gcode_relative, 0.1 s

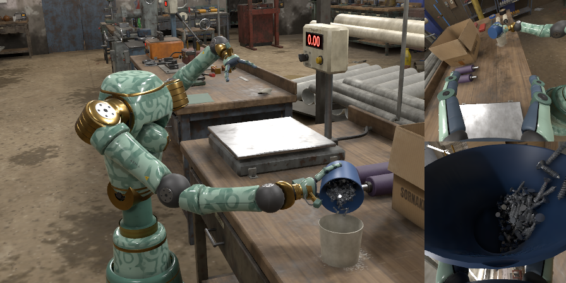R 634 -6 162, 70 71 8, -6 17 -98, 82, tips 0 -44 97, 0 49 96. L 213 327 348, 73 -54 -42, -68 -65 -34, 83, tips 0 50 96, 0 -49 97. Camera 966 -1126 632, -49 82 -30, 86 50 -5

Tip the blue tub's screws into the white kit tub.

T1 G91 G1 X0.8 Y-1.9 Z1.2 A1.1 B0.4 C0.0 S67.3
